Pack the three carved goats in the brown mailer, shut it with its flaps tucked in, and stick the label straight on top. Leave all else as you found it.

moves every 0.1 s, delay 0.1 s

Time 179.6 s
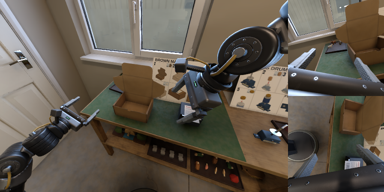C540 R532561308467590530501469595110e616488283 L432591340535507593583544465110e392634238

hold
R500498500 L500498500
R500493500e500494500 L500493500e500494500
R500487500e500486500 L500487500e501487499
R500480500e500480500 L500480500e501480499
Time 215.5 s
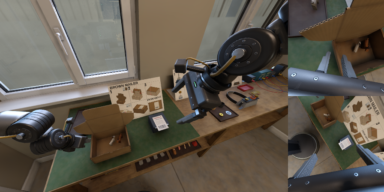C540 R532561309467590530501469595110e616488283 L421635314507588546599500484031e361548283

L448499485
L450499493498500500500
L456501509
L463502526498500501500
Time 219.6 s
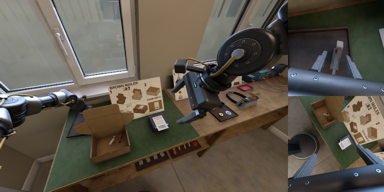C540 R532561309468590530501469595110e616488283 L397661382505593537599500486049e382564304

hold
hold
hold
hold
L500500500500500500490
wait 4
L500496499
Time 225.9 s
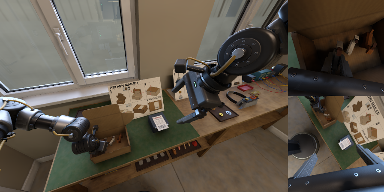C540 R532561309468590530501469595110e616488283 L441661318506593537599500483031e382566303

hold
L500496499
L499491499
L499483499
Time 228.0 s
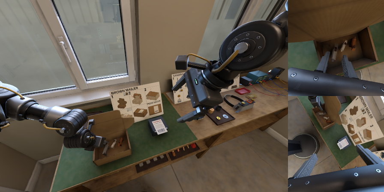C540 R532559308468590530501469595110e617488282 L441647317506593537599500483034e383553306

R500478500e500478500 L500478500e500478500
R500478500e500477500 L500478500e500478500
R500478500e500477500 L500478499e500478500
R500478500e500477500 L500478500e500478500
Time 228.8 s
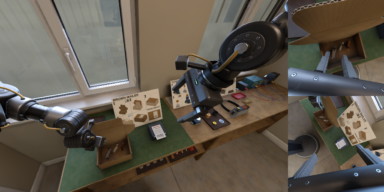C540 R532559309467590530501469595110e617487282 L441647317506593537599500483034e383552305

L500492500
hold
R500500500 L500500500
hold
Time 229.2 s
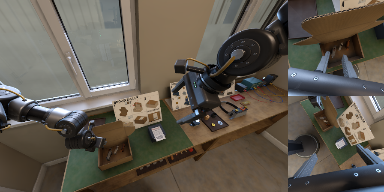C540 R532561309468590530501469595110e616488283 L441649317506593537599500483034e383555305

hold
hold
B498500503
B492500514
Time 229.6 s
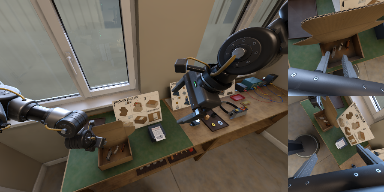C540 R532561309467590530501469595110e616488283 L441649317506593537599500483034e383555305

B483500531
L498499497 B475499548
R496498494 L497498495 B469498560
B466498564
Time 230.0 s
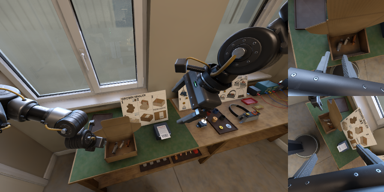C540 R532561308467590529501469595110e616488282 L440649317506593537599500484034e382554304

B467498559
B473499548
R505501503 B480499534
B490500516
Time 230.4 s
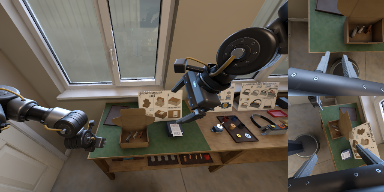C540 R532560309468590530501469595110e618488284 L441649317506592537599500483034e385555309

R504501504 L503501504
hold
hold
hold
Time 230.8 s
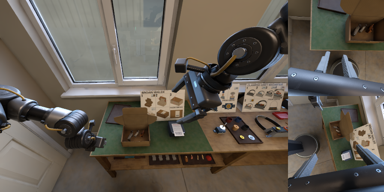C540 R532561308467590529501469595110e616488282 L441649317506593537599500483034e383555305

hold
L500499498
hold
hold
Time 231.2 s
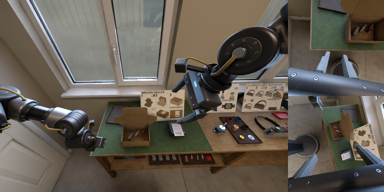C540 R532561309468590530501469595110e616488283 L441649317506593537599500483034e383555306

hold
hold
R499505503500500501460 L501499503500502500465
R498513507499500501460 L502497507501505500500
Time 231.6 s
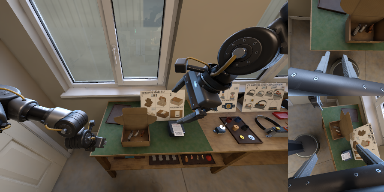C540 R532561309467590530501469595110e616488283 L441649317506593537599500483034e383555305

R497525516497499503460 L503496514501509499500
R495534524496499504460 L504495521501513499500
R494541529495499505460 L505494525501515498500
R493544530496498505466e500537530 L506493527502517498500
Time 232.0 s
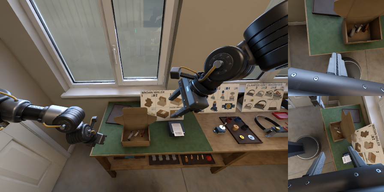C540 R530574317463590524501474597050e617499294 L443647325513592537594500467000e377555301

R493545529496498505500 L506493527502517498500
R493545528496499505500 L506492526502518498500
R494545529495499505500 L506492525502518498500
R494545530495499505500 L506492526502518498500
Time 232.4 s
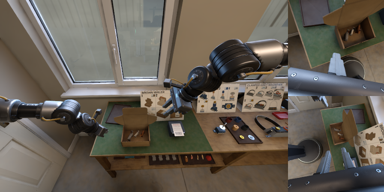C540 R528590327457588519501480598030e617511303 L445644334523591535585499448000e374555298

R494545531496499506500 L506492527502517498500
R493545531496498506500e496539516 L506492527502517498500
R493545530496498506500 L506493526502517498500
R493544530496499505500 L506492525502517498500e508493508
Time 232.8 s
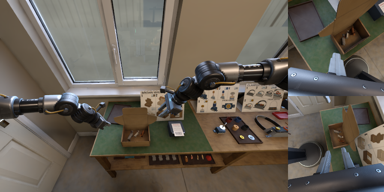C540 R525608339451586511500487599030e616529310 L447641345533589530570498429000e373554297

R493545530496499505500 L505492525502517499500
R493544530496499505500 L506492525502517499500
R494545531496499506500 L506493526502517498500
R494544531496499506500 L506493526502517498500
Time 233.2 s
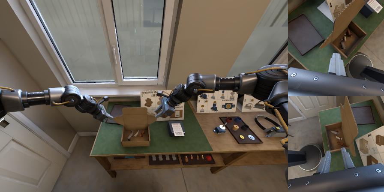C540 R522626351445583505499493600030e611543316 L449638355541588523551499414000e377551301

R494541531496499505500 L505493528501516499500
R493536531496499504500 L507494530501514499500
R495529531498499503500 L508496535501509499500
R497521530 L509498537501505500500
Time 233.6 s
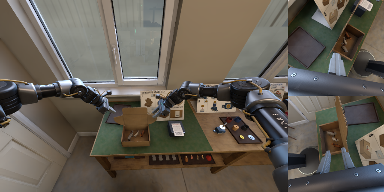C540 R520643365439579498497500600030e599559321 L452635368547587515531500405000e388550308

R499512524500500501500 L508499531
R499506516 L506499522501501500500
L503499511
R499499502
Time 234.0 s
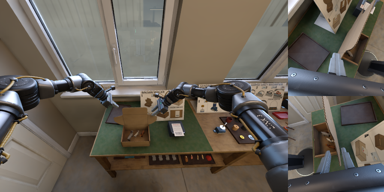C540 R519647372439579498497500600030e592562322 L454635378548587515529500404000e396551313

hold
L500500499
hold
R499502500 L504500500
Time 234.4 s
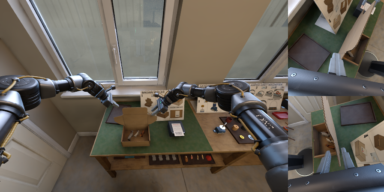C540 R519647372439579498497500600030e592563323 L455635378548587515529501404000e397551314

R496506499 L509500500
R492511498 L519500499
R488517498 L530501499
R486520499 L540501499499500500500
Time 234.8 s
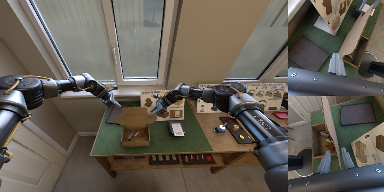C540 R516651372439579498497500600030e589565324 L462635378548587515529501404000e401552315

R484522500 L547501499
R484521500 L548500500
R485519499 L546500499
R488515499 L537500499
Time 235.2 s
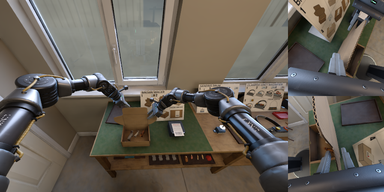C540 R511658372439579498497500600030e583570323 L478636378548587514529499404000e409553318

R491510499 L525500499
R494506499 L514500499
L506500499
hold
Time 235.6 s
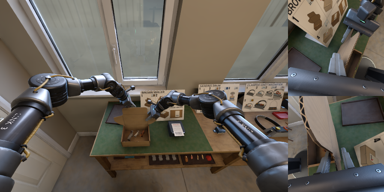C540 R508662372439579498497500600030e578574323 L487636378548587514529500404000e418554321

hold
R500499500500500500470
hold
R500500500
hold
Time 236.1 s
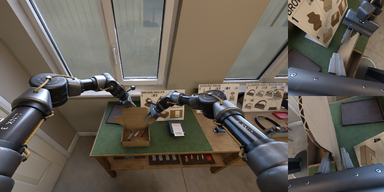C540 R508662372439579498497500600013e578574323 L487636378548587514529500404000e417554321

hold
hold
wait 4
L500499494500499500500
L501499486501498500500
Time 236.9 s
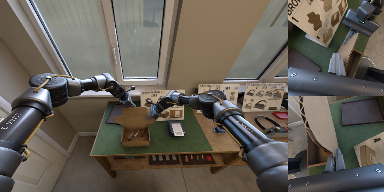C540 R508662372439579498497500600002e578574323 L487636378548587514529500404000e417554321

L501499477501495499500
L501501470501492498500
L501506468500490497500
L501512470500489497500e479510492
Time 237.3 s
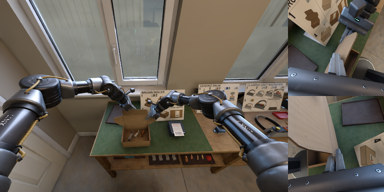C540 R507662371439579498495499600002e578574323 L488636368548586520537501407000e407555318

L501520473500489498500
L501526476501489498500
L501531482500488498500
L500533489500488498500
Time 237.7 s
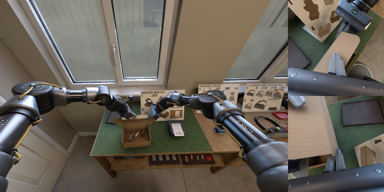C540 R507662371439579498495499600003e578574324 L488642360547584528550501413000e403560316

R501500503499502500500 L500535498500488498500
L500535505501489498500
L500531509501490498500
L499526511501492499500
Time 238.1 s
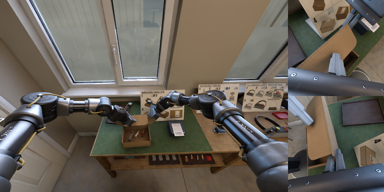C540 R507662372439579498496499600003e578575324 L488656359544581538565500424000e404574314

L498514508
L495504502499500501500
L487493493498504501500
L478482489498507502500
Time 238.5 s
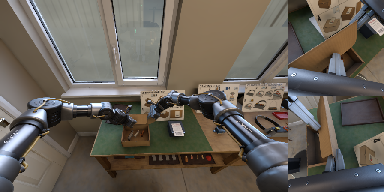C540 R507662372439579499497499600002e578575324 L488659361543581541568500427000e404576314

L470472489498510502500
L462469493498511503500
L458470499498512503500e470466489
L458475504498513504500
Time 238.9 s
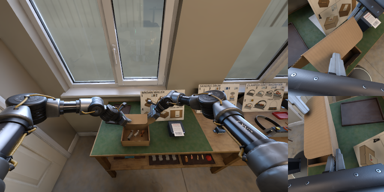C540 R508662372439579499497500600002e578575323 L477650357545583533559500419000e393567310

L463487509497514508500
L469498511496515511500
L475504513496515513500
L477506513496515513500
